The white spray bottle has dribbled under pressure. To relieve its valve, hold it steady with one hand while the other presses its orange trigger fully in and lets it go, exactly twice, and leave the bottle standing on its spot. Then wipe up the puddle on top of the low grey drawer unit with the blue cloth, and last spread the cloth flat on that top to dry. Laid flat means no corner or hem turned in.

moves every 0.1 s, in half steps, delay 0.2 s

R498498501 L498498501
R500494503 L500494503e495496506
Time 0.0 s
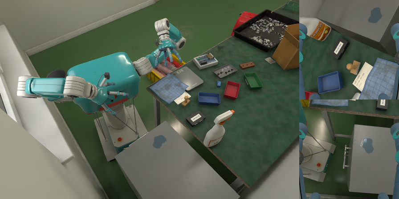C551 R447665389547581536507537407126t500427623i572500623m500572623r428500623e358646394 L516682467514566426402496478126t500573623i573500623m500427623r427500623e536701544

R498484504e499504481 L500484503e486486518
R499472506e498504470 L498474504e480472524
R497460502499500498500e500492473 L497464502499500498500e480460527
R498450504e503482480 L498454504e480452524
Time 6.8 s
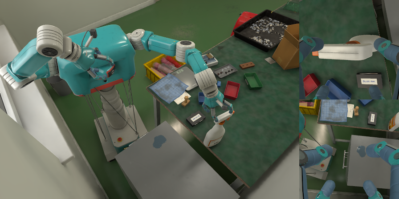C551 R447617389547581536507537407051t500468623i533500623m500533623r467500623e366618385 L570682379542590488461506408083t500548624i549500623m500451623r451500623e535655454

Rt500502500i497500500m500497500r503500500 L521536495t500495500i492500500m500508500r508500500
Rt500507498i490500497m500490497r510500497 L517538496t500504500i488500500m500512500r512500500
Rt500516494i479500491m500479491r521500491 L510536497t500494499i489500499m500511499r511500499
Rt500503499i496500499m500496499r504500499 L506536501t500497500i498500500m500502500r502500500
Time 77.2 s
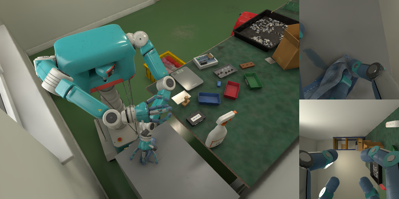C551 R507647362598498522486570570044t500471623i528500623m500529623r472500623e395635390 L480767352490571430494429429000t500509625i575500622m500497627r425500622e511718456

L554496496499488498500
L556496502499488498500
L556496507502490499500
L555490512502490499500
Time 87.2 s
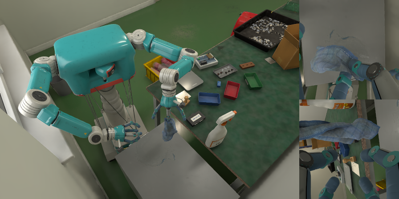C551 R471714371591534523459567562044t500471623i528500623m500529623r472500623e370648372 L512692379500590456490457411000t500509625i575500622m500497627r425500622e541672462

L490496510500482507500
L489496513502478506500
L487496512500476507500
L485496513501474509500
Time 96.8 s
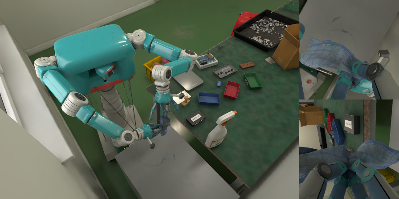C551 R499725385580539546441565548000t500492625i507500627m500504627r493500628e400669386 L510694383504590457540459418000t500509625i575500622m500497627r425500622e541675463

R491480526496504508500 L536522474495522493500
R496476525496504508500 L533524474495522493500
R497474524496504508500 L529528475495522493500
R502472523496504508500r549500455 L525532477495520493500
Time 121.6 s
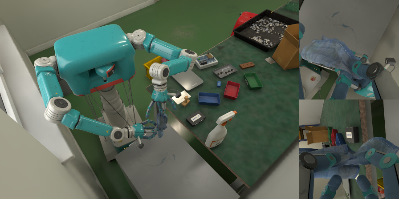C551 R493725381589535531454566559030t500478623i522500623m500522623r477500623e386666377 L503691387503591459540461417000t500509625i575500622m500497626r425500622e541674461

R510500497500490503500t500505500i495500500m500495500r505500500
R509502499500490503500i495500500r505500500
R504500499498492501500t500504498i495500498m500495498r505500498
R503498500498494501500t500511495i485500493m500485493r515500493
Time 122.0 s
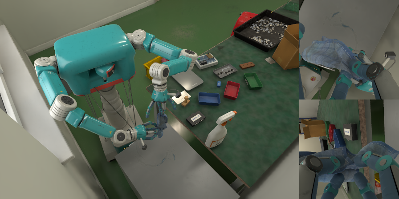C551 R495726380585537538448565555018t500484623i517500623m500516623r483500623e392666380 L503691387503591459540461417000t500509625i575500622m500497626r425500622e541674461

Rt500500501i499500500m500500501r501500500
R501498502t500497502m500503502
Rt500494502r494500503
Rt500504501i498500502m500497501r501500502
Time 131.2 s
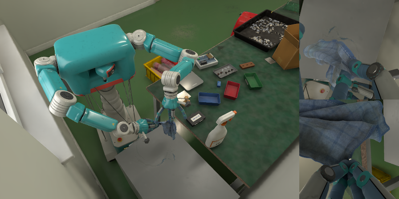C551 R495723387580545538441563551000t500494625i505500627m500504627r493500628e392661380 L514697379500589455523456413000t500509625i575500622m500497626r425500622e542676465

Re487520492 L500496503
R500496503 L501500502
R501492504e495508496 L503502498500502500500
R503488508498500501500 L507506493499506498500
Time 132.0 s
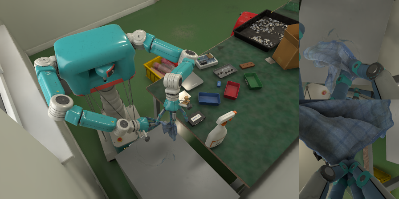C551 R496720389580547537440562551000t500494625i505500627m500504627r493500628e390663379 L517701377498589454517455412000t500509625i575500622m500497626r425500622e542678465

R513476518496500505500 L516526484495514496500
R514478517497500507500 L512526486495514496500
R519478516497500507500 L511522487497514495500
R519478513496500505500 L510520490497514495500
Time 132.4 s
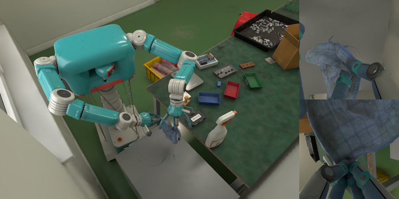C551 R500715393577552536437560549000t500494625i505500627m500504627r493500628e394656382 L521708372496587452505452413000t500509625i575500622m500497627r425500622e542681465

R517482510496500505500 L509518491496512498500
R511486509 L507512495498508497500
R509490509500500503500 L503506498498506497500
L502502496
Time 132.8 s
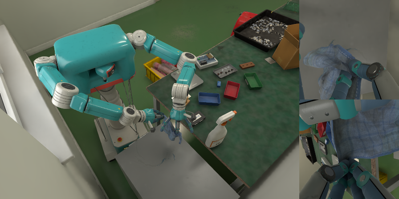C551 R503713394576555534435559548000t500494625i505500627m500504627r493500628e398651386 L522711371494587451497451413000t500509625i575500622m500497627r425500622e542683466

R500496507
hold
L500496500
hold
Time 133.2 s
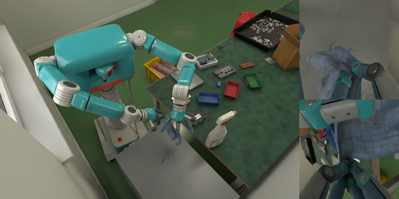C551 R504712394576556534435558549000t500494625i505500627m500504627r493500628e399651387 L522712370494587451495450413000t500509625i575500622m500497627r425500622e542683466

hold
hold
hold
hold
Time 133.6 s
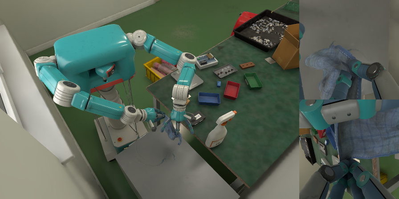C551 R504712395576556534435558549000t500494625i505500627m500504627r493500628e399651387 L522712370494587451495450413000t500509625i575500622m500497627r425500622e542683466

hold
hold
hold
hold
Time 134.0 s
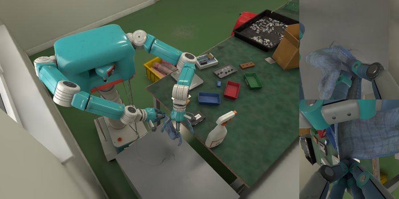C551 R504712395576556534435558549000t500494625i505500627m500504627r493500628e399651387 L522712370494587451495450413000t500509625i575500622m500497627r425500622e542683466

hold
hold
hold
hold
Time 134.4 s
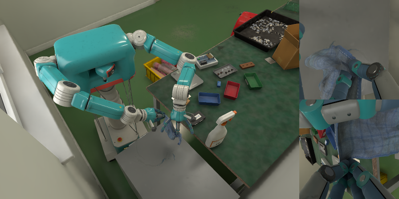C551 R504712395576556534435558549000t500494625i505500627m500504627r493500628e399651387 L522712370494587451495450413000t500509625i575500622m500497627r425500622e542683466

hold
hold
hold
hold
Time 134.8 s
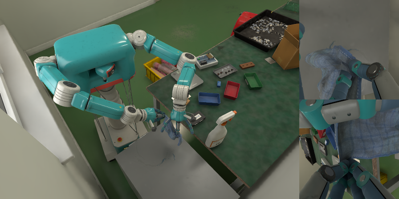C551 R504712395576556534435558549000t500494625i505500627m500504627r493500628e399651387 L522712370494587451495450413000t500509625i575500622m500497627r425500622e542683466

hold
hold
hold
hold
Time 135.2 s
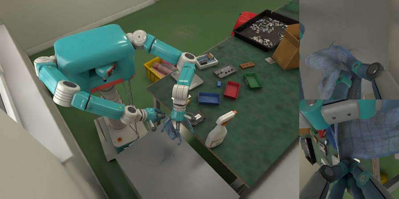C551 R504712395576556534435558549000t500494625i505500627m500504627r493500628e399651387 L522712370494587451495450413000t500509625i575500622m500497627r425500622e542683466

R499504506 L503502500
R502514506500500503500 L506512501
R503528505497500507500 L510526503498498501500
R504538502497502510500 L511536505498496501500
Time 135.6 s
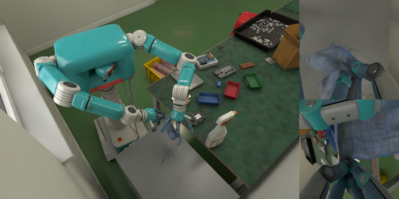C551 R504714394575557533434558549000t500494625i505500627m500504627r493500628e400652388 L523715371493587450495450413000t500509625i575500622m500497627r425500622e542684466

R503548500495504511500 L510544503
R499554496495504511500 L504550499500496500500
R490552493497504512500 L494550495500496500500
R479550488497504512500 L483548490497496500500
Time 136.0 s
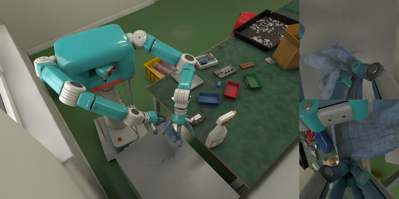C551 R505724393571563530432554549000t500494625i505500627m500504627r493500628e404656391 L525724371494586450498450413000t500509625i575500622m500497627r425500622e541689468

R468544483495504511500 L470542485497496500500
R462540481495504511500 L462540481500496500500
R459538477494504512500 L457536477500496500500
R458538479495504513500 L457536477498496501500
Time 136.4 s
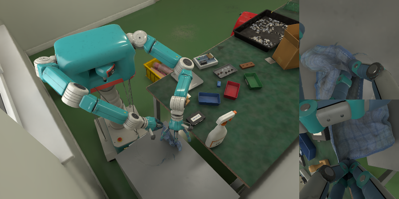C551 R499735389566570526429549550000t500494625i505500627m500504627r493500628e404659390 L519734367495586449500449414000t500509625i575500622m500497627r425500622e537695465

R458536479497506512500 L457536477498496501500
R459536480495506511500 L458538479500496500500
R464532481495504511500t500532474 L460532479500496500500
R470526485497502510500 L468526483
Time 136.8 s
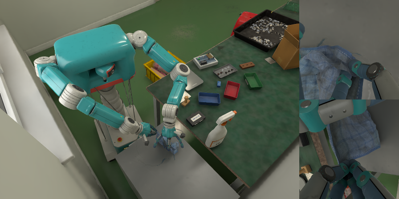C551 R490744384561577520426545551000t500496624i505500627m500504627r493500628e402659388 L510743362497586449503449414000t500509625i575500622m500497627r425500622e531700459

R477518489497502507500 L477518489498498501500
R485510493498502504500 L485510493
R492504499 L493504497
hold
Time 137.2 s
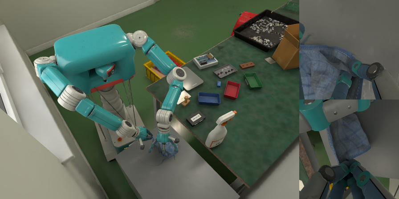C551 R485749381557580518425541552000t500496624i506500627m500504627r493500628e401659388 L504749359497586449505449414000t500509625i575500622m500497627r425500622e527702456

hold
hold
hold
hold
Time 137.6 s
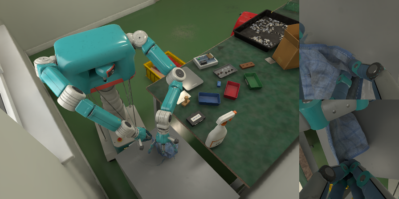C551 R484749381557580518425541552000t500496624i506500627m500504627r493500628e401660388 L504749359497586449505449414000t500509625i575500622m500497627r425500622e526702456

hold
hold
hold
hold
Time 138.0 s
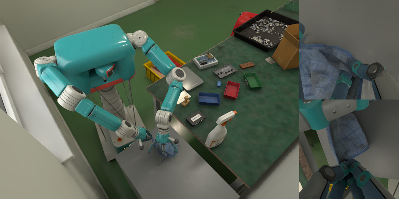C551 R484749381557580518425541552000t500496624i506500627m500504627r493500628e401659388 L504749359497586449505449414000t500509625i575500622m500497627r425500622e526702456

hold
hold
hold
hold
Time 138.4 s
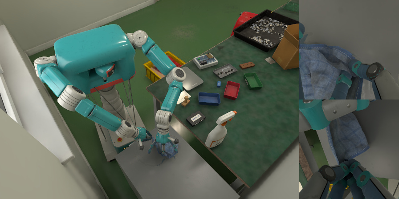C551 R484749381557580518425541552000t500496624i506500627m500504627r493500628e401659388 L504749359497586449505449414000t500509625i575500622m500497627r425500622e526702456

hold
hold
hold
hold
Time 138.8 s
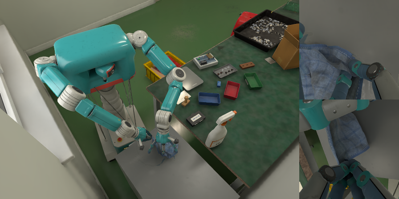C551 R484749381557580518425541552000t500496624i506500627m500504627r493500628e401659388 L504749359497586449505449414000t500509625i575500622m500497627r425500622e526702456

hold
hold
hold
hold
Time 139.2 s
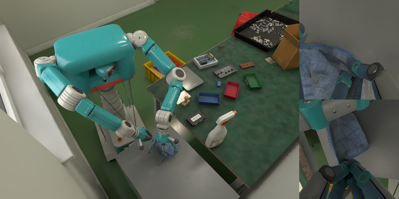C551 R484749381557580518425541552000t500496624i506500627m500504627r493500628e401659388 L504749359497586449505449414000t500509625i575500622m500497627r425500622e526702456

hold
hold
hold
hold
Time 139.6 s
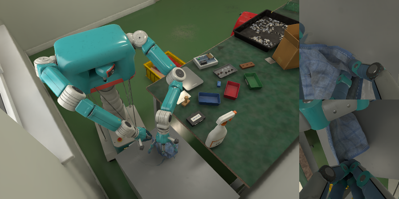C551 R484749381557580518425541552000t500496624i506500627m500504627r493500628e401659388 L504749359497586449505449414000t500509625i575500622m500497627r425500622e526702456

hold
hold
hold
hold
